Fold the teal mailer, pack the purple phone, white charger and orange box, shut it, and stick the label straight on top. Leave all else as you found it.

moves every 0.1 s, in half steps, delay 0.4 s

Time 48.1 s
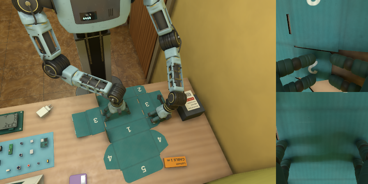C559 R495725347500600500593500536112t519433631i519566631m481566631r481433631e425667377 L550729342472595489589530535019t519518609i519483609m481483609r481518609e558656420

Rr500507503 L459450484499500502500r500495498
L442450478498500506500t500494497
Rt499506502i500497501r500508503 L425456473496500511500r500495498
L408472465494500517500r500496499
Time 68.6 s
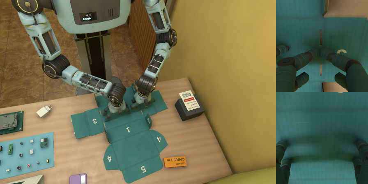C559 R496725347501600499593500537112t518434631i519566631m481567631r481434631e425668377 L528721360500600500593500538000t519503629i519490631m481471613r481528613e556661430

L497498501
hold
Rt501501500
L498500499
Rt501502501m500498501
hold
Lt500514500i500487497
L497498503t500523489i500482482
L496496505t500523484i500483483
Rt500503500m500497501 L497494508t500515489i500488491m500501500r500499500
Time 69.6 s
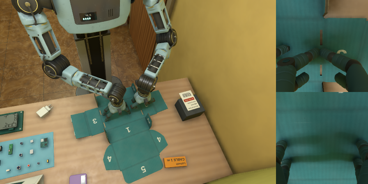C559 R496725347500600499593500537112t519433631i519566631m481567631r481434631e425668377 L528721360500600500593500538000t519503629i519490631m481471613r481528613e556661430

L496492513t500510503i500495503m500508497r500492497
L488492530t500502498i500498497m500499500r500501500
Ri500499501 L480490546t500497496i500504496m500505498r500495498
L477490558t500490492i500513491m500510495r500490495
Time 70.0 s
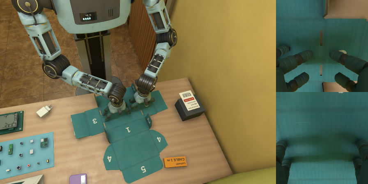C559 R496725347500600499593500537112t519433631i519566631m481567631r481434631e425668377 L528720360500600500593500538030t519523620i519476619m481471613r481528613e556661431

Rt500503502i500498501 L473488561t500501498i500499498m500497501r500503501
Rm500496502 L473488561t500503499i500496499
L473488563501500503500t500504500
L473488563
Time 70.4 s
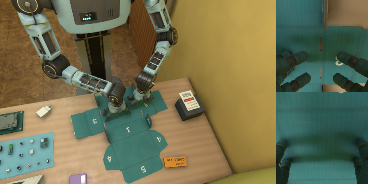C559 R495725347501600499593500537112t519434630i519567631m481567631r481434631e425668377 L526719365500600500593500538041t519529616i519472616m481474612r481526612e557662434

L477490556
L484494537
Rt501504502
Ri500498501
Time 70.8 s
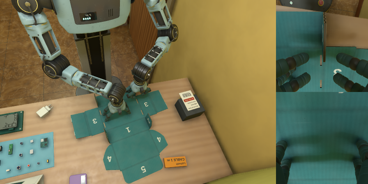C559 R496725347501600499593500537112t518433631i519567631m481567631r481434631e425668377 L522717375500600499593500538040t519529613i519473613m481473612r481527612e559662441

hold
Rm500495502
Ri500497501r500501501 Lt500498502i500503502
Lt500493507i500505503
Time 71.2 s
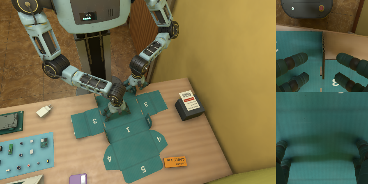C559 R496725347501600499593500537112t518433631i519567631m481567631r481434631e425668377 L519715382500600500593501538041t519528613i519472613m481472613r481528613e560661446

Li500505503
Rt501505502 Lt500493506i500505503
Lt500492506i500505503
Lt500492505i500505503
Lt500492505i500505503
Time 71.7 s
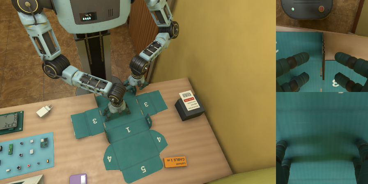C559 R496725347500600499593500537112t519433631i519566631m481566631r481434631e425668377 L519716383499600500593501538034t519525617i519474615m481471613r481528613e560661446

Lt500492504i500505503
Rt501505501 Lt500491503i500506502
Lt500489501i500506502
Rt500506501 Lt500490499i500506502
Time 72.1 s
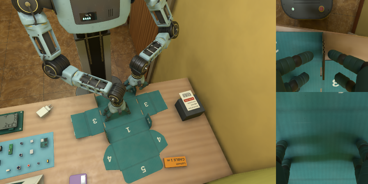C559 R496725347500600499593500537112t519433631i519566631m481566631r481434631e425668377 L519716382499600500593501538021t519517624i519479618m481471613r481528613e560661446

Lt500494499i500506502
Rm500494501 Lt500493498i500506502
Lt500491497i500506501
Rt501505502r500502500 Lt500489496i500506501
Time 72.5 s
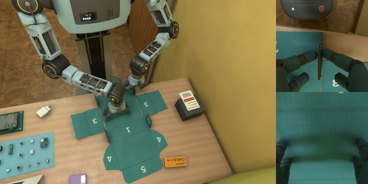C559 R496725347501600499593500537112t519434631i519566631m481567631r481434631e425668377 L519715382499600500593501538002t519505628i519486621m481471613r481528613e560661446

Rt501505503i500496501 L498500499t500488494i500506501
Rm500495502 Lt500489493i500506501
Rr500502501 Lt500491493i500509499
Ri500496502m500495503
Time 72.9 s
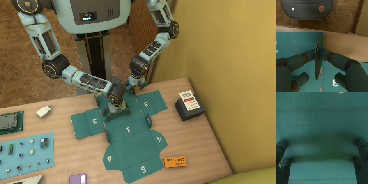C559 R495725347501600499593500537112t519434630i519567631m481566630r481434631e425668377 L519715383499600500593500538000t519501628i519486626m481471613r481528613e560661446

hold
Rt500506502
Li500509499
Ri500496502m500495502 Li500512496
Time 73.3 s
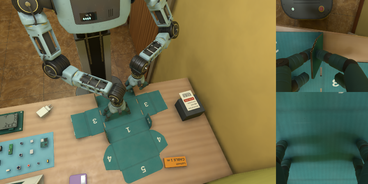C559 R496725347500600499593500537112t519434631i519566630m481566630r481434630e425668377 L519715383499600500593501538000t519496626i519482630m481471613r481528613e560661446

Rr500502501 Li500513496
hold
hold
Ri500495502
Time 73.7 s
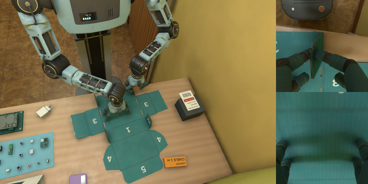C559 R495725347500600499593500537112t519434631i519567631m481566631r481434631e425668377 L519715383499600500593501538000t519495625i519482631m481471613r481528613e560661446

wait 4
L504496495
L510492489
L515488486501500498500
L516488482
Ri500494502 L516486476
L515486467
L513488466
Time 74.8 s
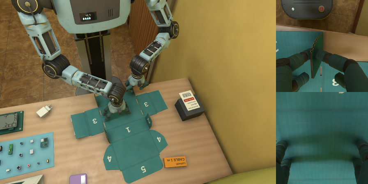C559 R495725347500600499593500537112t518434631i519567631m481566631r481434631e425668377 L519715382499600500593501538000t519495624i519482631m481471613r481528613e560661446

L511492466
Rt501506503 L510494470
L511496474
L508498482
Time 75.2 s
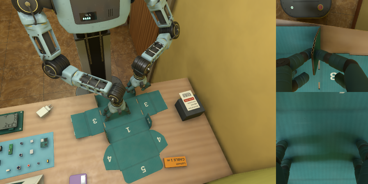C559 R495725347500600499593500537112t518434631i519566631m481566631r481434631e425668377 L522713379500600500593500538000t519495624i519482631m481471613r481528613e561660444

L504498487
Rt501506502
Rr500502502
hold
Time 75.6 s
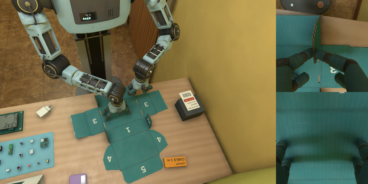C559 R495725347500600499593500537112t518434631i519566631m481566631r481434631e425668377 L523712375500600501593500538000t519495624i519482631m481471613r481528613e561660440

Rm500495501
L498504499t500526507i500474500m500503497r500497497
L491512508t500549506
Rr500503501 L486520516t500545505
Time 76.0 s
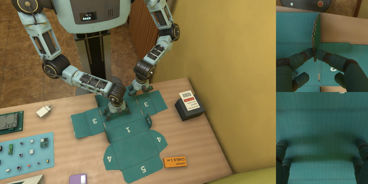C559 R495725347500600499593500537112t519434631i519566631m481566631r481434631e425668377 L524711373500600500593500537000t519495624i519482631m481471613r481528613e561660440

Rm500496502r500503500 L482524523m500503498r500497498
Ri500494503 L482526523i500496500m500501500r500499500
Rt500506501 L482528523t500491499i500516498m500509496r500491496
Ri500494503m500496502 L485522518t500498496i500503494m500503500r500497500
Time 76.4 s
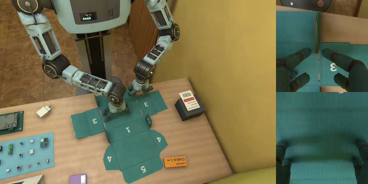C559 R496725347500600499593500537112t519434631i519566631m481565631r481433632e425668377 L524712374500600500593500538034t519518631i519467632m481473611r481526611e560660440

L490514511t500489485i500512482r500499500
Lt500491483i500507483
Lt500490486i500508486
Lt500493491i500506491m500499500
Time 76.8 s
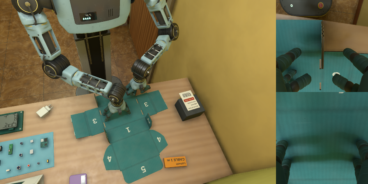C559 R495725347500600499593500537112t519434631i519567631m481566631r481434631e425668377 L521716378500600500593500538066t519542631i519459631m481477609r481523609e560661443

Ri500493502 Lt500498498i500501499m500502498r500498499
Rt501505503 Lt500493497i500511495m500511494r500489494
Lt500500499i500500499m500499500r500501500
Rr500503501 Lt500499498i500500498r500503502
